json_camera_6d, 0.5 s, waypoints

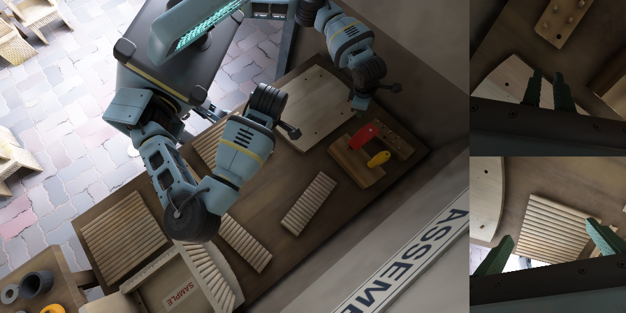R 90 -54 736, 6 33 94, -35 89 -29, 110. L 465 -166 870, 35 39 85, -45 87 -21, 18. Base. Camera 880, -6 -33 -94
{"right": {"position": [0.090, -0.054, 0.736], "rotation": [0.935, 0.311, -0.171, -0.350, 0.889, -0.294], "gripper": 0.110}, "left": {"position": [0.465, -0.166, 0.870], "rotation": [0.825, 0.306, -0.474, -0.446, 0.869, -0.215], "gripper": 0.018}, "base": [0.000, 0.000, 0.000]}

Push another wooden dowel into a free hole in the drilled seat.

{"right": {"position": [0.090, -0.054, 0.736], "rotation": [0.935, 0.311, -0.170, -0.350, 0.890, -0.294], "gripper": 0.110}, "left": {"position": [0.548, -0.147, 0.874], "rotation": [0.753, 0.361, -0.550, -0.563, 0.786, -0.255], "gripper": 0.018}, "base": [0.000, 0.000, 0.000]}
